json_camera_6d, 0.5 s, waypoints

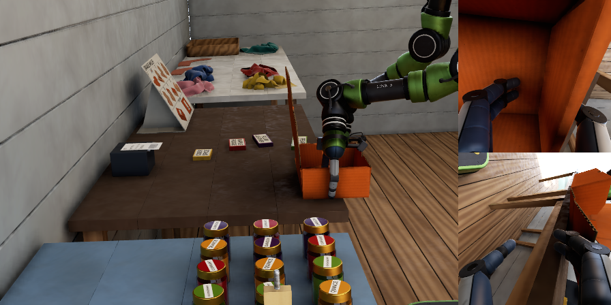R 335 36 1960, -29 67 -68, -20 -74 -65, 60, tips 0 -39 146, 12 38 147, -12 38 147. L 258 92 1570, -3 97 25, -4 25 -97, 48, tips 0 34 145, 12 -31 145, -12 -33 147. Base. Camera 1326, -5 -96 -27
{"right": {"position": [0.335, 0.036, 1.960], "rotation": [0.936, 0.050, -0.348, -0.200, -0.737, -0.645], "gripper": 0.060, "thumb": [0.000, -0.039, 0.146], "index": [0.012, 0.038, 0.147], "middle": [-0.012, 0.038, 0.147]}, "left": {"position": [0.258, 0.092, 1.570], "rotation": [0.998, 0.045, -0.034, -0.044, 0.249, -0.968], "gripper": 0.048, "thumb": [0.000, 0.034, 0.145], "index": [0.012, -0.031, 0.145], "middle": [-0.012, -0.033, 0.147]}, "base": [0.000, 0.000, 0.000]}

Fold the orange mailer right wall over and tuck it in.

{"right": {"position": [0.289, -0.062, 1.844], "rotation": [0.999, 0.028, -0.043, -0.004, -0.795, -0.607], "gripper": 0.061, "thumb": [0.000, -0.040, 0.146], "index": [0.012, 0.039, 0.146], "middle": [-0.012, 0.038, 0.147]}, "left": {"position": [0.259, 0.098, 1.570], "rotation": [0.998, 0.047, -0.031, -0.041, 0.238, -0.970], "gripper": 0.052, "thumb": [0.000, 0.034, 0.145], "index": [0.012, -0.038, 0.148], "middle": [-0.012, -0.033, 0.147]}, "base": [0.000, 0.000, 0.000]}
